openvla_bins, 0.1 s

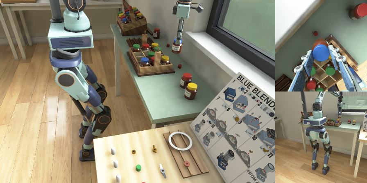R 226 -292 1079, -3 80 60, -23 58 -78, 42. Base. Camera 1395, 4 -80 -60

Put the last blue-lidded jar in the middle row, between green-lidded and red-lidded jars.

113 118 137 128 136 134 55 128 128 128
